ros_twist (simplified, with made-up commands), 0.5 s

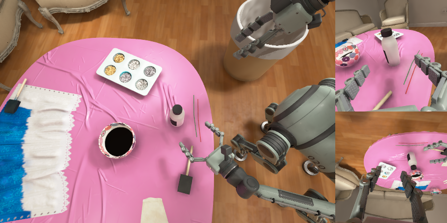R 505 169 325, 37 33 -87, -61 79 5, 56. L 422 402 95, 95 -2 -31, -3 -100 0, 116. Camera 360 547 732, 28 -19 -94, -63 -77 -4

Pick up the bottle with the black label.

right_twist: {linear: {x: 0.000, y: 0.000, z: -0.002}, angular: {x: 0.59, y: 0.53, z: -1.37}}
right_gripper: {position: 0.056}
left_twist: {linear: {x: 0.141, y: -0.005, z: -0.047}, angular: {x: 0.00, y: 0.00, z: 0.00}}
left_gripper: {position: 0.076}
